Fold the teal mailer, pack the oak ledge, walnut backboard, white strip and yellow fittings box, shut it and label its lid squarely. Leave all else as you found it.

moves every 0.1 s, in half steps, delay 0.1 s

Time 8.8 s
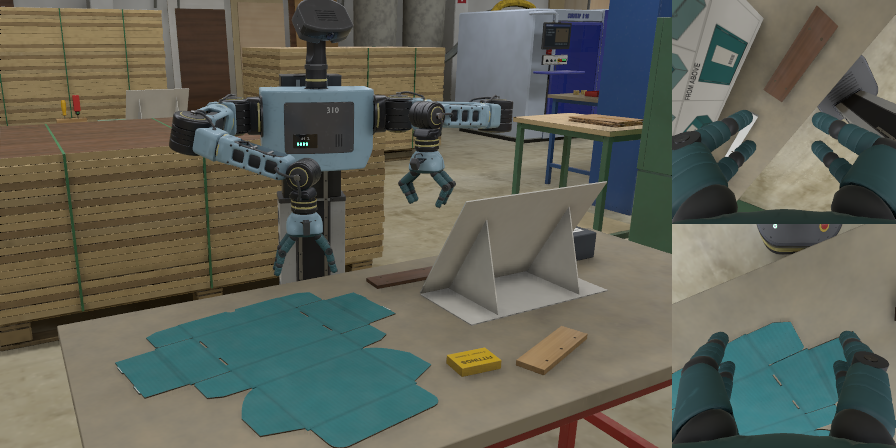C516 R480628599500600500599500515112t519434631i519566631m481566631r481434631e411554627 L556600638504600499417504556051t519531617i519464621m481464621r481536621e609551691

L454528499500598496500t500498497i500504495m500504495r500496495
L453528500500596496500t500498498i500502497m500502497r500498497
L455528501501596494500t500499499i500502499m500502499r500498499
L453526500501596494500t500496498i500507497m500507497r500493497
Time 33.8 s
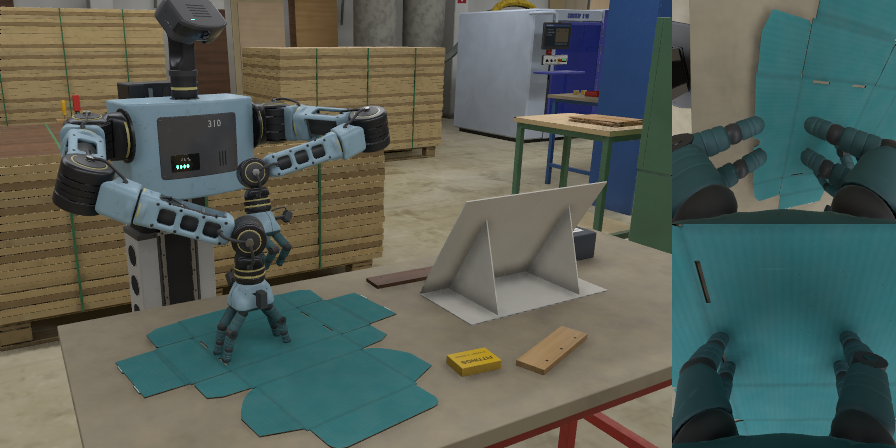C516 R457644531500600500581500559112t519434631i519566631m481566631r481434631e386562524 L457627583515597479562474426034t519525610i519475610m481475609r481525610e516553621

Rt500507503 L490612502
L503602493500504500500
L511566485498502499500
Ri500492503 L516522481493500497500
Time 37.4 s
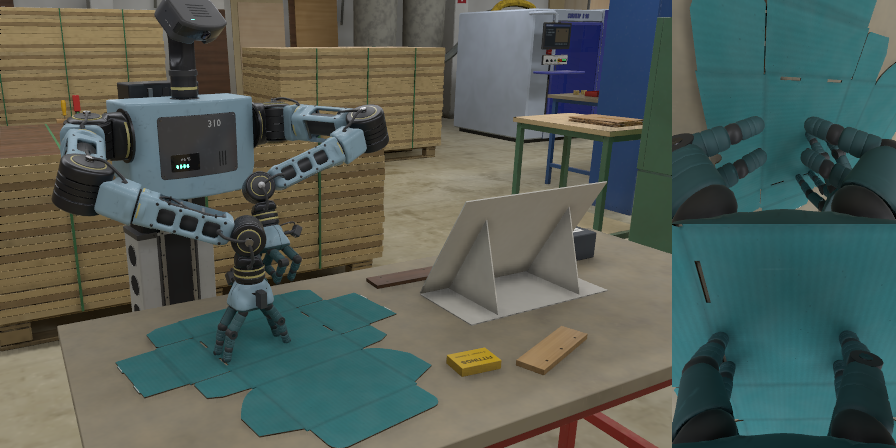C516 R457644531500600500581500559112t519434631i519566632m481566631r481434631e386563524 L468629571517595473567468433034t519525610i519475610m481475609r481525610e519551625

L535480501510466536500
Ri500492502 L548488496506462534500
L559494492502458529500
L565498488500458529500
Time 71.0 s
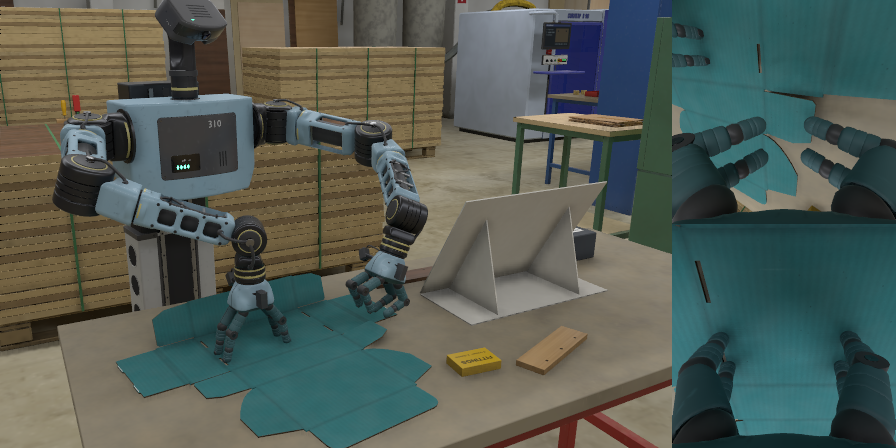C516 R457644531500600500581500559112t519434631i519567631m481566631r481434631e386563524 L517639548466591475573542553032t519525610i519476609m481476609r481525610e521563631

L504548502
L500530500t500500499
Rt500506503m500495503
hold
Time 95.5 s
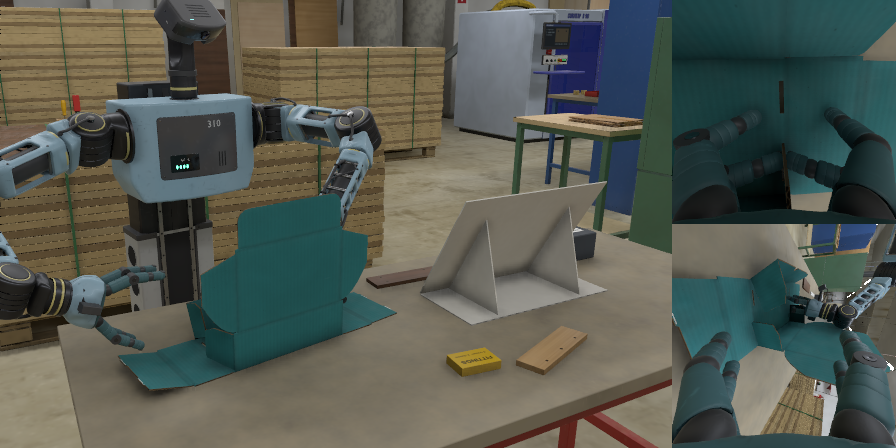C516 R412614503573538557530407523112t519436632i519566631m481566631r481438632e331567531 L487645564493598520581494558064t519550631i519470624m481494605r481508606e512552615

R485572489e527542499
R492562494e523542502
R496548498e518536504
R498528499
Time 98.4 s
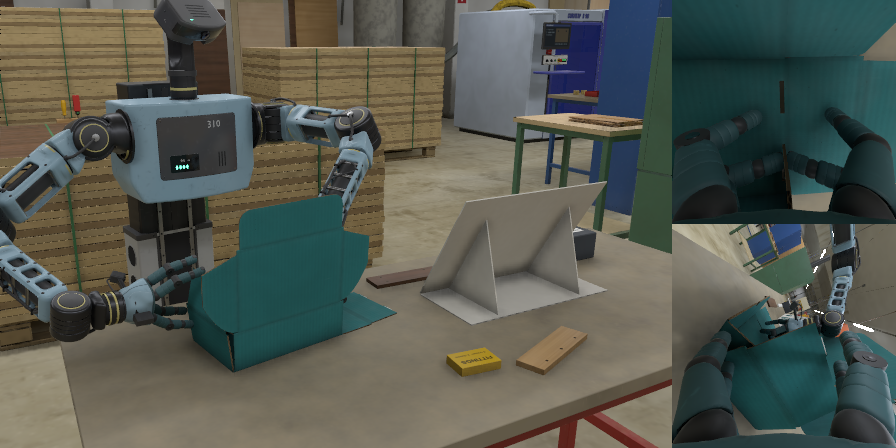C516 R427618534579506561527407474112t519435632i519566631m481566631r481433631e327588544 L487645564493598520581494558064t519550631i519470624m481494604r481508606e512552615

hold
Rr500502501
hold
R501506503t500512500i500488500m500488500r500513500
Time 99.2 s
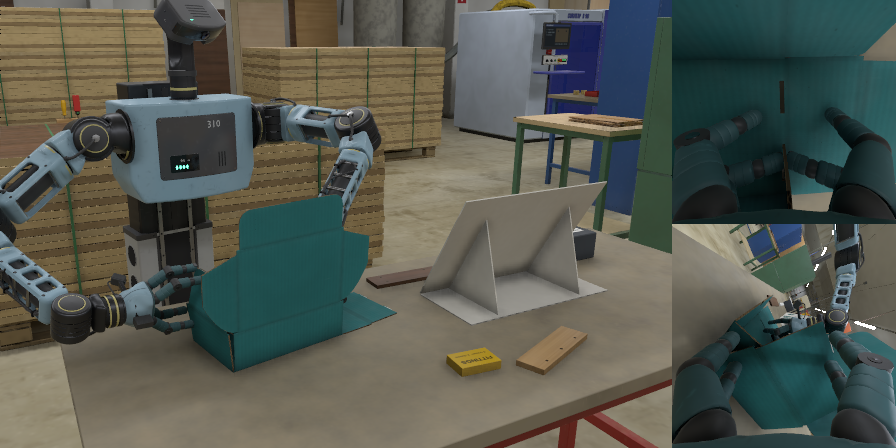C516 R426621535580507560528408473092t519447631i519555631m481554631r481444631e327588545 L487645564493598520581494558064t519550631i519470624m481494604r481508606e512552615

R503518508496510509500t500506500i500490498m500490498r500512498e484502515
R502516510494512513500t500505499i500495500m500494500r500506501e480494515
R501512512494512513500t500503499i500497501m500497501r500504501e475490515
R501512512493514514500t500502499i500498499m500498499r500504499e474484514
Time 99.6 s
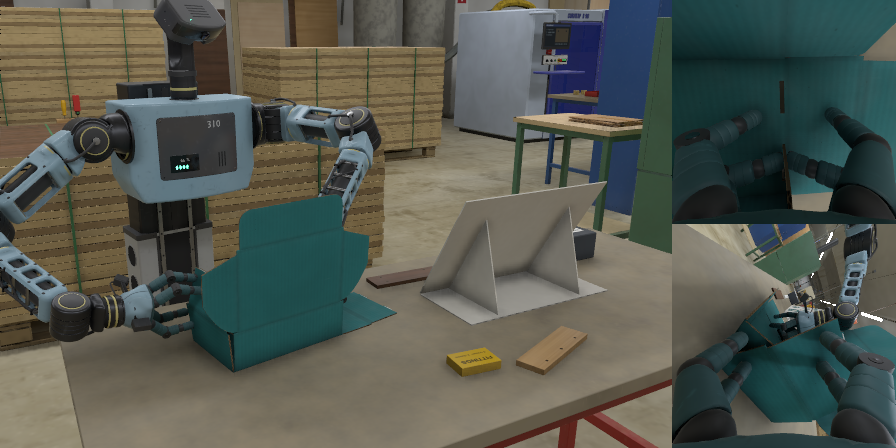C516 R426624536582513555532409474073t519456630i519545630m481545630r481455630e325589547 L487645564493598520581494558064t519550631i519470624m481494604r481508606e512552615

R501512512493516514500
R501510512493518514500
R502512514493520514500i500498499r500500499
R504510515493524514500r500499500
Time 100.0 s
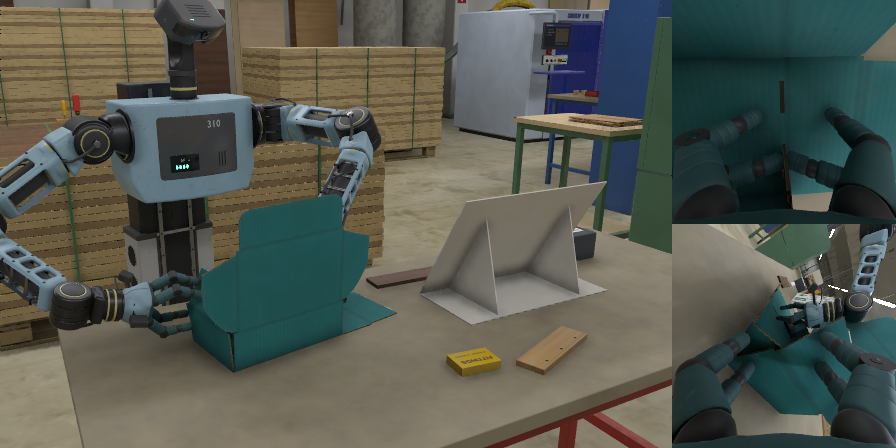C516 R426626537586521547537411474071t519457629i519544629m481543629r481458629e320586549 L487645564493598520581494558064t519550631i519470624m481494604r481508606e512552615

R506510516492524516500
R513506510493522521500
R522502501490516526500i500498500
R528498491488510530500
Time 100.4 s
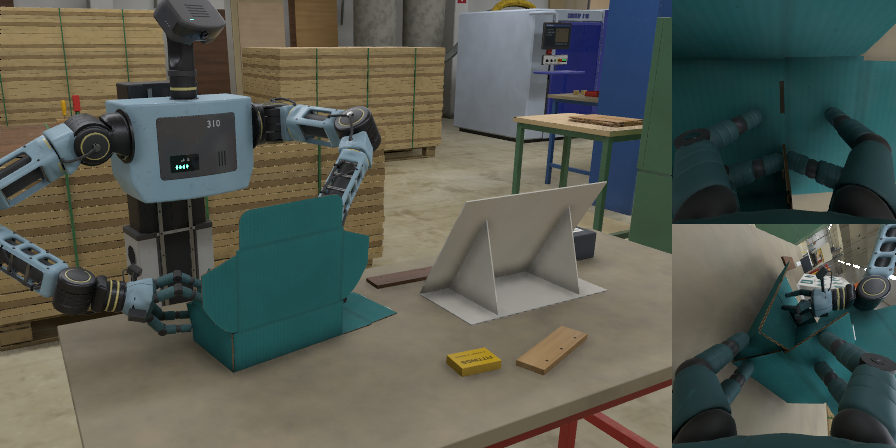C516 R427628539588532535542413473071t519457629i519543629m481543629r481457629e316580550 L487645564493598520581494558064t519550631i519470624m481494604r481508606e512552615

R532496484487508533500t499500500
R531494486487504538500
R528494493485502542500
R522496499482498547500t500501500i500499501
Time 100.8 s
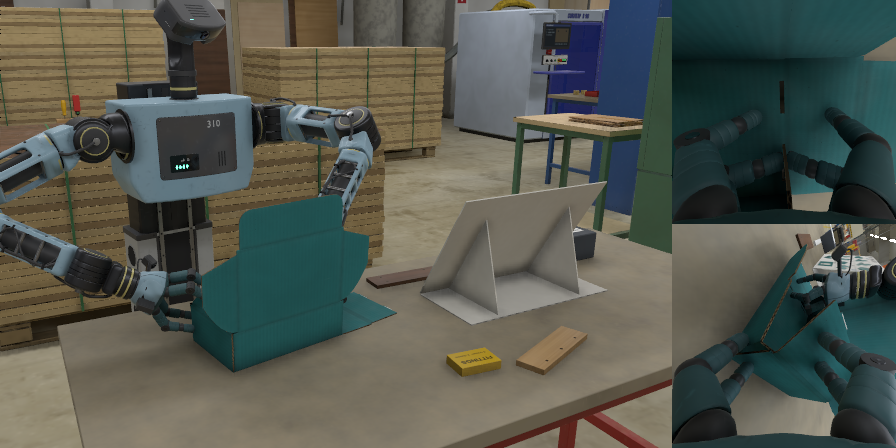C516 R431627537580552529558422477071t518456629i519542629m481543629r481457629e319574543 L487645564493598520581494558064t519550631i519470624m481494604r481508606e512552615

R521498503480496548500
R521498503479496550500i500500501m500500501
R520500505479496550500t500503500
R518502504478494552500i500501500
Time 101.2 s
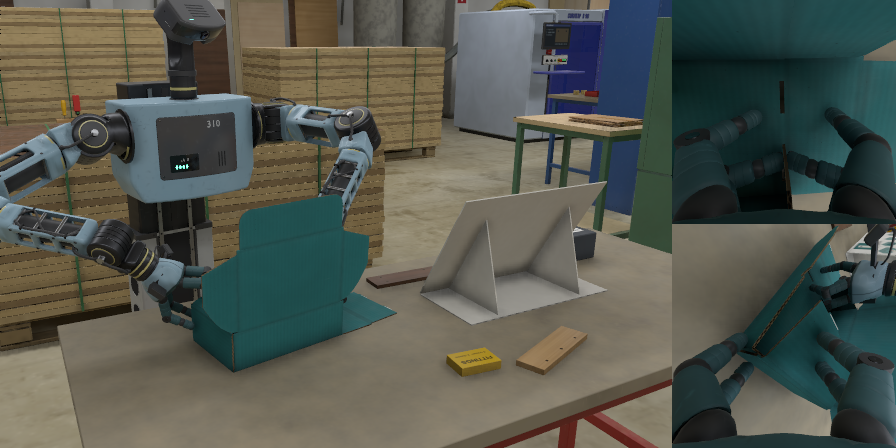C516 R433627538566571525575435485071t518455629i519542630m481544629r481457629e323574540 L487645564493598520581494558064t519550631i519470624m481494604r481508606e512552615

R518506504478492552500
R517510506478492552500t500503501
R517512506478492552500
R516512508478490552500t500503500
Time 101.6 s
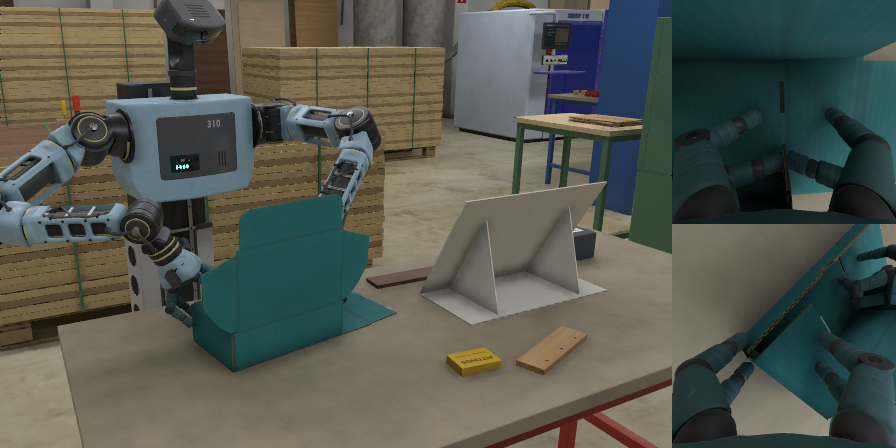C516 R435628539541590516591459496070t519457630i519543629m481544629r481457629e337582534 L487645564493598520581494558064t519550631i519470624m481494604r481508606e512552615

R514514507478490552500m500498501
R514518509479488550500e605514474
R510526507480488548500m500498500e601506479
R505530504481486542500e580502484
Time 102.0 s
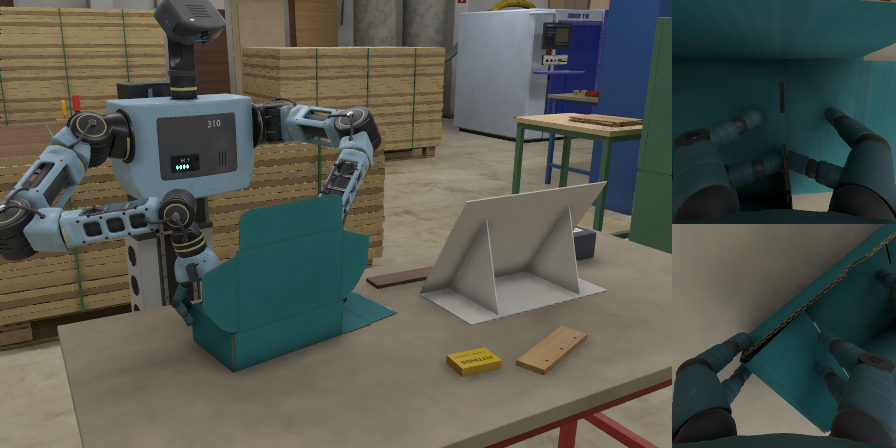C516 R436631539519598508598481503069t519458629i519543629m481544630r481457629e349585531 L487645564493598520581494558064t519550631i519470624m481494604r481508606e512552615

R494528499486486529500t500501500
R486522493492484518500
R478520490495484511500
R480516491497486507500t500499500
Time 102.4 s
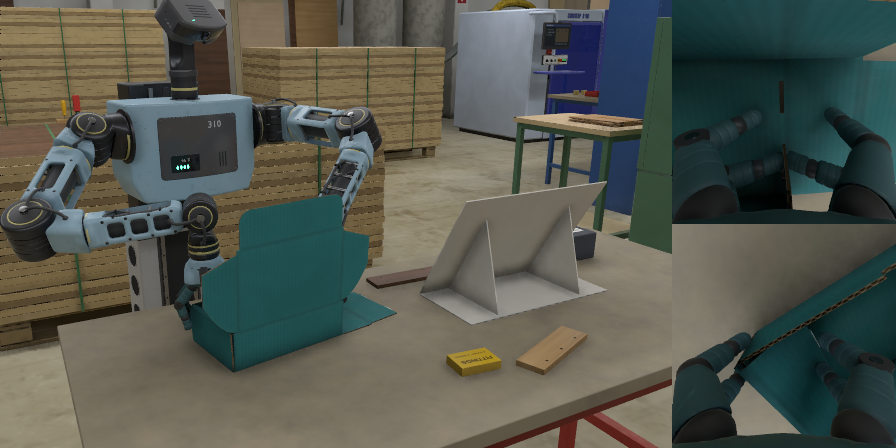C516 R435635539502600501599498513068t519459629i519543629m481544629r481457629e358585529 L487645564493598520581494558064t519550631i519470624m481494604r481508606e512552615

Rm500497500
R495506497500496504500t500498500
Rm500495500
hold
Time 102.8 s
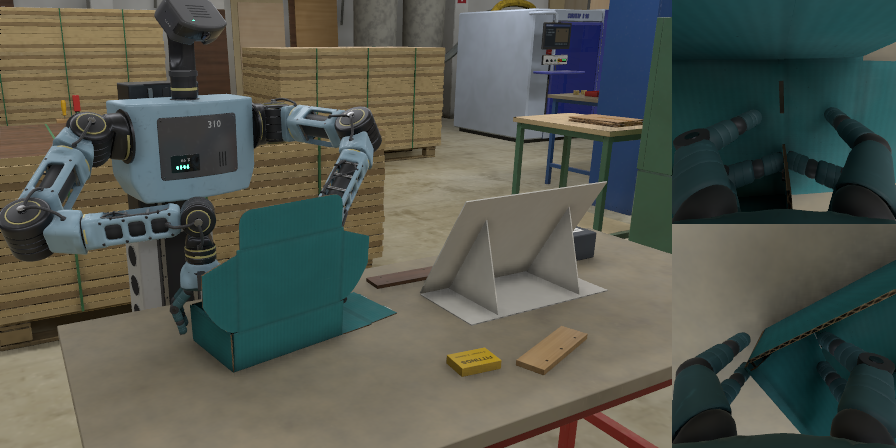C516 R433636538500600500599500517069t519457629i519543629m481545629r481457629e357584529 L487645564493598520581494558064t519550631i519470624m481494604r481508606e512552615

Rm500494500
R501504498500498500500t500503496i500496493m500496501r500504493
R502516492500486500500t500514484i500485483m500498500r500515483
R502532486500474500500t500515484
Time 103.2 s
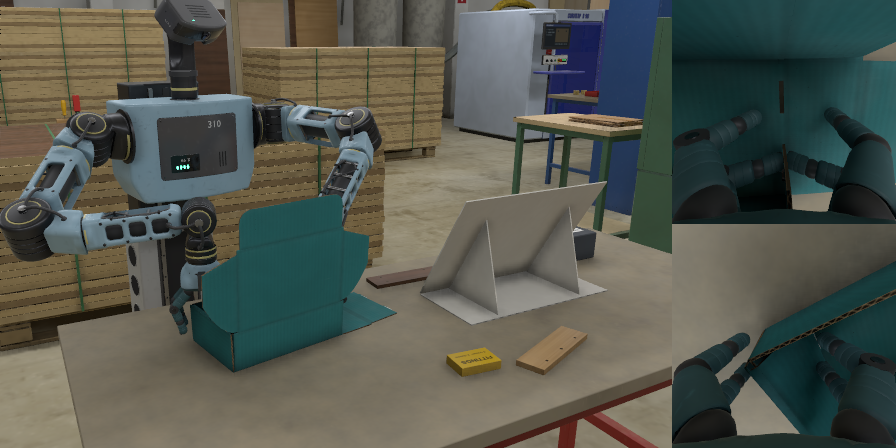C516 R433637538500600500598500519060t518462625i519538624m481544629r481462624e357584529 L487645564493598520581494558064t519550631i519470624m481494604r481508606e512552615

R502540481500464500500t500511486i500489487r500512487
R501542478500458500500t500496502i500493491r500508492
R499534478500458500500t500491507i500492495r500508495
R499528478500456500500i500492497r500509497
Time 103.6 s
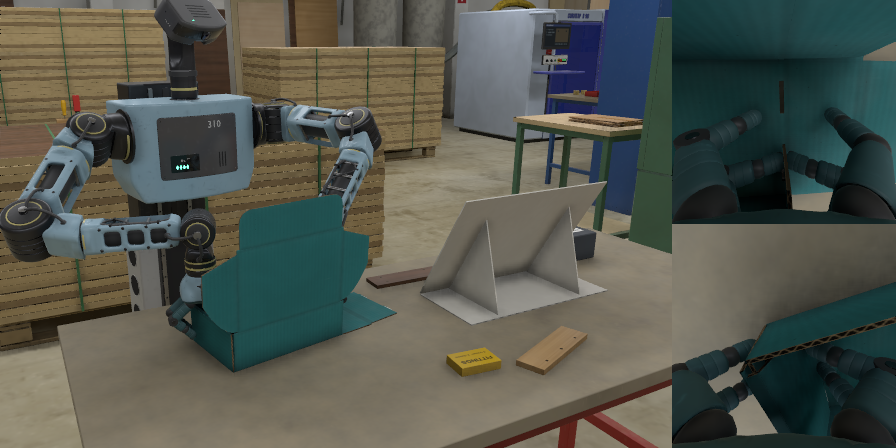C516 R433643535500600500592500539043t519466618i519525610m481545629r481475610e357585529 L487645564493598520581494558064t519550631i519470624m481494604r481508606e512552615

R499518479501458498500i500501500r500509499
R500514482502458496500i500503501r500505500
R500512487501470498500r500505500
Rt500504499i500496498m500492500r500503498
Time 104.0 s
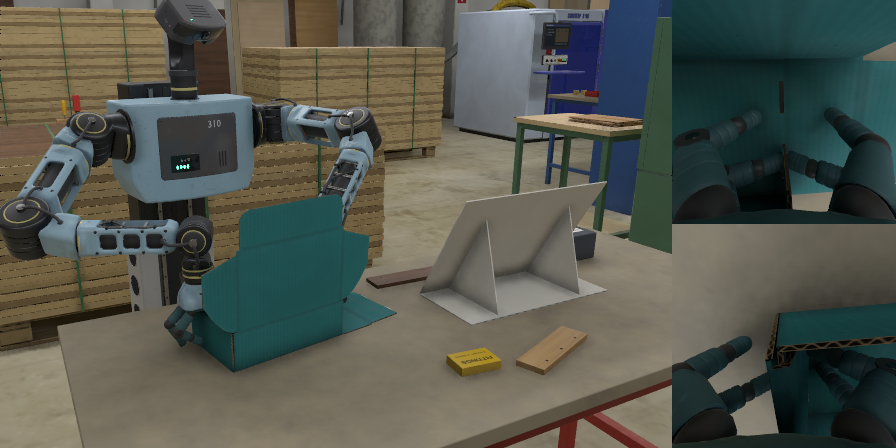C516 R433644532503600501581497559049t519462621i519527611m481544628r481483609e356584529 L487645564493598520581494558064t519550631i519470624m481494604r481508606e512552615

Rt500511498i500488494m500478498r500509494
Rt500518494i500481488m500466492r500513489
Rt500517494i500480487m500463490r500513489
Rt500510496i500481488m500470492r500510492
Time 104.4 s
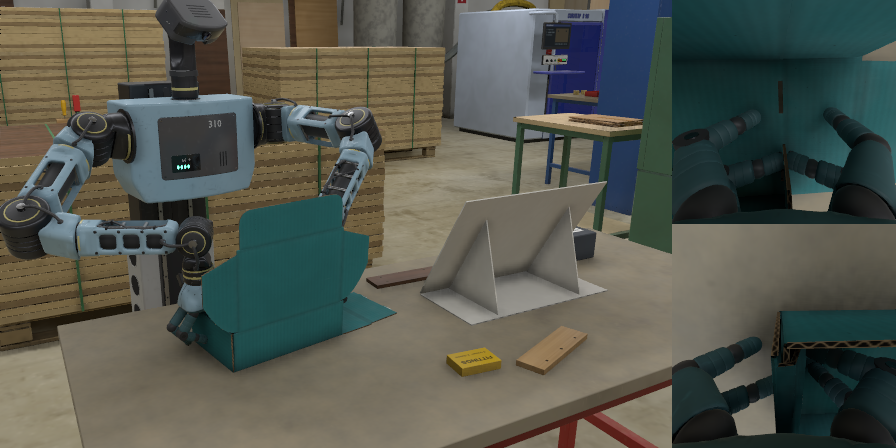C516 R434644532503600501579497561033t519475617i519524609m481529627r481489606e356584529 L487645564493598520581494558064t519549631i519469624m481494604r481508606e512552615

Rt500503500i500484490m500479494
R496506494501500503500t500499501i500489493m500487497r500508494
R501502498t500507492i500484493m500490488r500515494
Rt500506494i500500506m500500485r500493508
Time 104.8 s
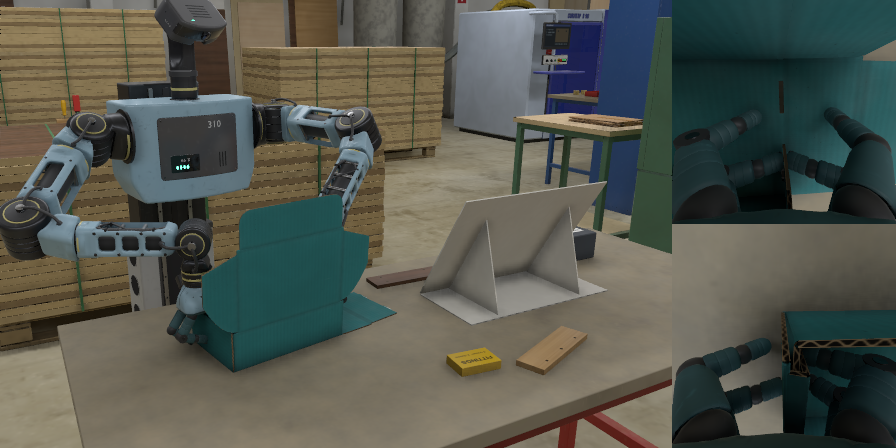C516 R433645532502600501579497561016t519481615i519513604m481513622r481493603e356584529 L487645564493598520581494558064t519550631i519470624m481494604r481508606e512552615

Rt500505495i500500506m500501482r500491508
Ri500500506m500501485r500490508
Rm500500489r500494504
Rm500499493r500499500
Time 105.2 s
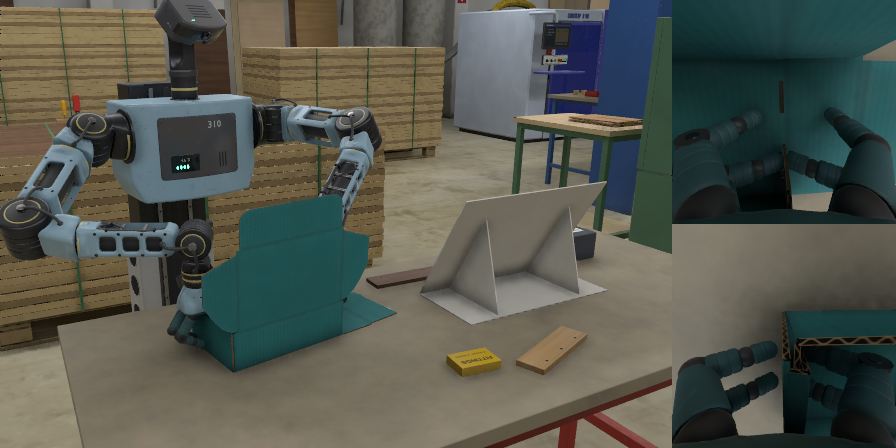C516 R433645531502600502579498561012t519487609i519515611m481515606r481486611e356584529 L487645564493598520581494558064t519550631i519470624m481494604r481508606e512552615

Ri500498500m500498496r500502498
Ri500497499m500498499
Ri500497498m500497500
Ri500497497m500497502r500501499
R499504497i500497497m500496503
R499510497i500497496m500497503
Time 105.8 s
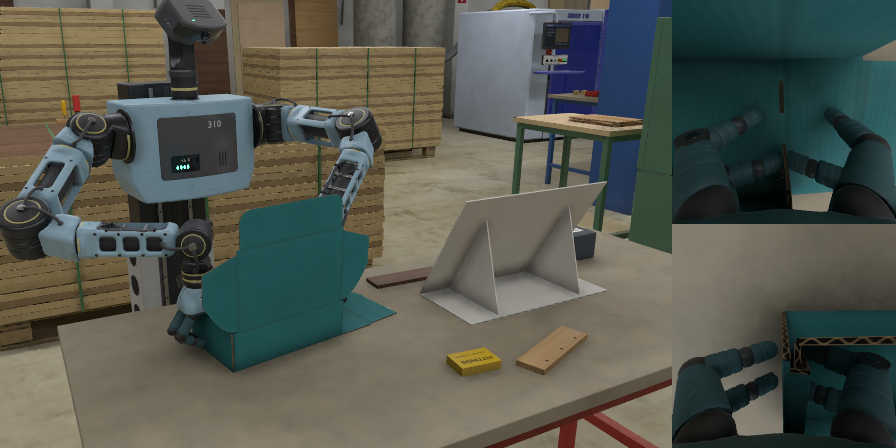C516 R433645531502600502579498561011t519487609i519514612m481514604r481487610e356584529 L487645564493598520581494558064t519550631i519470624m481494604r481508606e512552615

R497514496499500502500m500497503
R497518496496500505500m500497502
R497518496495500506500i500497497m500497502
R497518496494502508500
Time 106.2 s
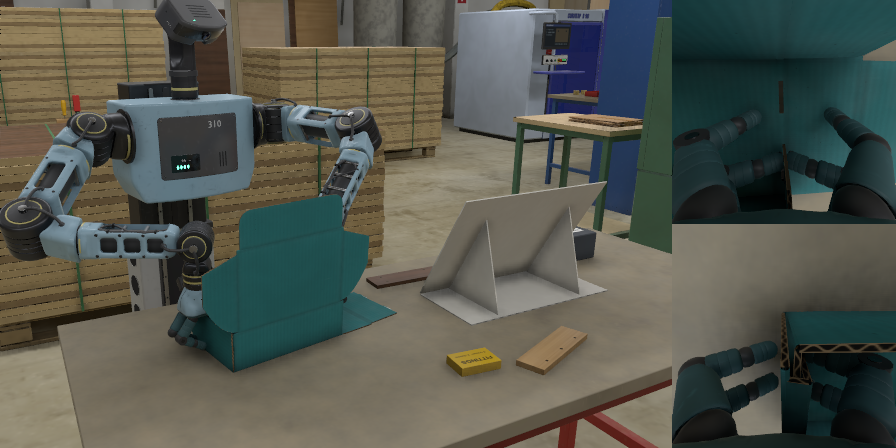C516 R433647531500600500579499562011t519487609i519514609m481513609r481487609e357585529 L487645564493598520581494558064t519549631i519470624m481494604r481508606e512552615

R497516496495502506500
Rm500497500
Ri500496499
Ri500496500
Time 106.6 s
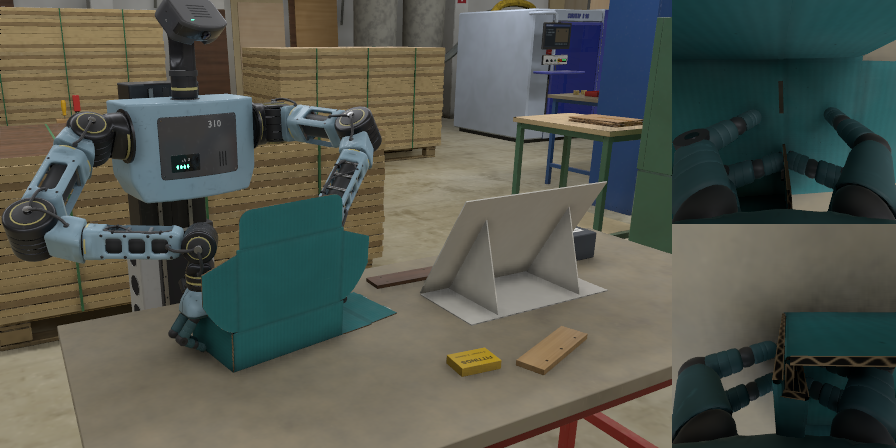C516 R433647531498600498579503561011t519487609i519514608m481514610r481487609e358585529 L487645564493598520581494558064t519549631i519470624m481494605r481508606e512552615

Rm500496499
Rm500496498
hold
R497520496
R497522496m500496498
R497526496
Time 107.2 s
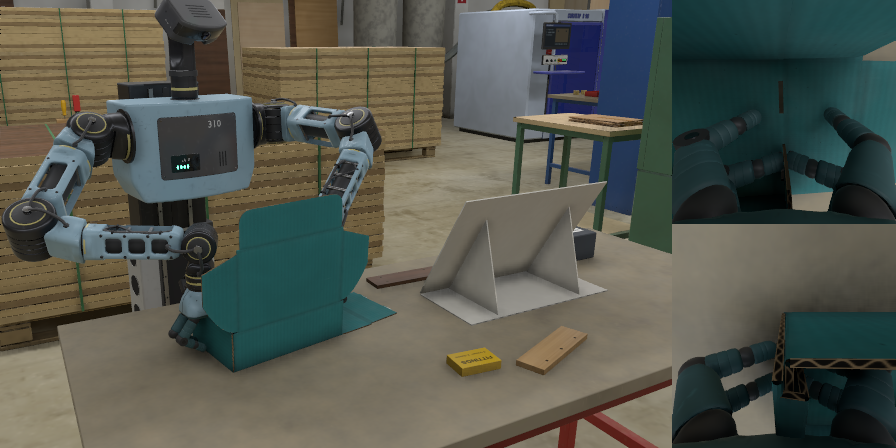C516 R433648531499600498579502561010t519487609i519513609m481513610r481487609e358585529 L487645564493598519581494559064t519549631i519469624m481494605r481508606e511552615

Rm500496497
hold
R495528496
Ri500496499 L499528502
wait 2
L499520502t500499500i500498502m500504498r500495497
